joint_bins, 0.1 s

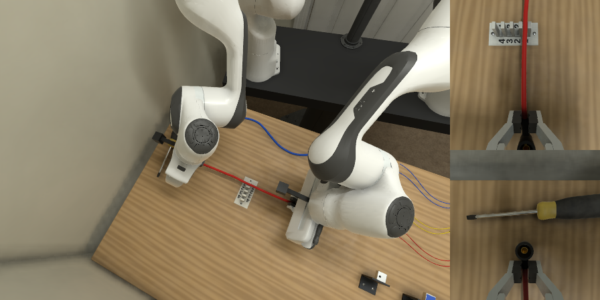R joints -10 13 1 132 -38 41 -60, 562 -479 39, -6 -40 -91, -99 14 0, 8. L joints 69 50 -42 88 73 58 78, 613 -132 41, -7 -49 -87, -99 15 0, 8. Camera 736 -229 711, -31 -19 -93, -28 95 -10

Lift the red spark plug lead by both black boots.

128 130 128 128 127 126 129 0 127 129 129 127 129 127 127 0
